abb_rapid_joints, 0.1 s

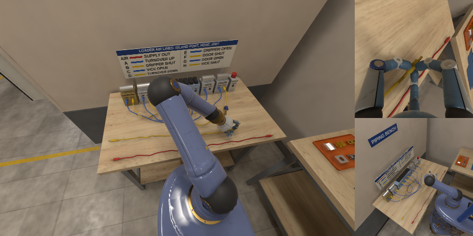R joints -30 51 -57 130 -13 9 155, 374 -279 36, -4 -68 -73, -89 -31 34, 11, tips 0 -14 132, 10 5 130, -11 8 133. Torso joints 542. Base. Head -12 52. Camera 14 135 710, 60 -13 -79, -21 -98 0
MoveAbsJ [-30.2,50.9,-56.9,130.3,-12.6,8.8,154.7], vmax, fine, tool0;
g_MoveTo 10.5;
Set_thumb [0.0,-14.3,132.1];
Set_index [10.2,5.5,130.0];
Set_middle [-11.3,8.1,132.6];
Set_torso [542.4];
Set_base [0.0,0.0,0.0];
Set_head [-12.0,52.0];

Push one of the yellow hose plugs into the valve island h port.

MoveAbsJ [-30.3,51.1,-56.9,130.3,-12.5,8.8,154.7], vmax, fine, tool0;
g_MoveTo 0.0;
Set_thumb [0.0,-6.3,127.1];
Set_index [7.2,3.5,129.0];
Set_middle [-2.3,-0.9,124.6];
Set_base [0.1,0.0,0.0];
